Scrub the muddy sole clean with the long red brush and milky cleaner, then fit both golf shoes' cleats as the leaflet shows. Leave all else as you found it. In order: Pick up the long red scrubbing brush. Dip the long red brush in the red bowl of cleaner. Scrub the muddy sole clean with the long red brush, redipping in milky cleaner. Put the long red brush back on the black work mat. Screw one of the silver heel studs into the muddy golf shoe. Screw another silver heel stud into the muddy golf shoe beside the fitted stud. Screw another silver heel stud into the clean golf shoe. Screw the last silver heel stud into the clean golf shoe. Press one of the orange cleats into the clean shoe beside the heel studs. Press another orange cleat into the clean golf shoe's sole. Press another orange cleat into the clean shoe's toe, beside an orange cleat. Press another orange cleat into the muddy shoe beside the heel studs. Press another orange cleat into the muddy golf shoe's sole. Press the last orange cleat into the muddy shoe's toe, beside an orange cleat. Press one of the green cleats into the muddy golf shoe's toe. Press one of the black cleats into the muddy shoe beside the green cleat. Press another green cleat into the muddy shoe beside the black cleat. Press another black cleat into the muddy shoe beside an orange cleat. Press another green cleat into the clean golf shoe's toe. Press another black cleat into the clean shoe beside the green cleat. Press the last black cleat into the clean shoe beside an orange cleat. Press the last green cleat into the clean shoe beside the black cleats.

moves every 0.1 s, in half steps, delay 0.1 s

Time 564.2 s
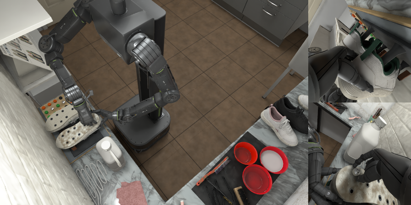C561 R418772371505600506544503410001t501530604i525549605m506538558r491535552l482534547e367711451 L415787378425493434566500425066t513507604i517431606m504427606r490425602l477428592e523746404

Rt512508499i494489497
hold
hold
Rt510509498i495490496
Rt510510497i494490495
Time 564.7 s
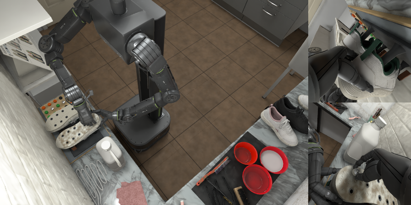C561 R418772371505600505544503410002t505529605i522549606m506538558r491535552l482534547e367711451 L415787378425493434566500425066t513507604i517431606m504427606r490425602l477428592e523746404

Rt511510496i494489495
Rt511511496
Rt510513495i497487495
hold
Rt504500500i498500500
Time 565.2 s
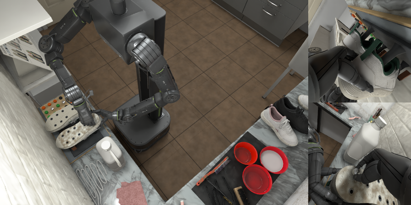C561 R418772371505600505544503410006t512526605i513552606m506538558r491535552l482534547e367711451 L415787378425493434566500425066t513507604i517431606m504427606r490425602l477428592e523746404

Rt502497500i499503500
Rt501495500i499504500
Rt499496499i501503499
Rt493498500i506501500
Rt488503500i511498500
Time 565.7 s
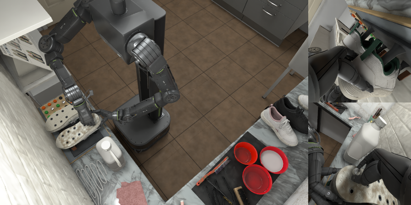C561 R418772371505600506544503410013t512521604i514556606m506538558r491535552l482534547e367711451 L415787378425493434566500425066t513507604i517431606m504427606r490425602l477428592e523746404

Rt487506500i512495500
Rt492508500i507493500
Rt501510499i501491498
Rt508512498i495488497
Rt510513498i493487496
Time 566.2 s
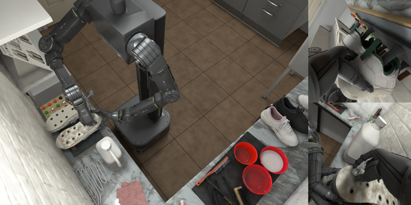C561 R418772371505600506544503410000t502531604i524548605m506538558r491535552l482534547e367711451 L415787378425493434566500425066t513507604i517431606m504427606r490425602l477428592e523746404

Rt511507499i494490497
Ri495491497
Rt511507498
Rt511509497i496490496
Ri495489495
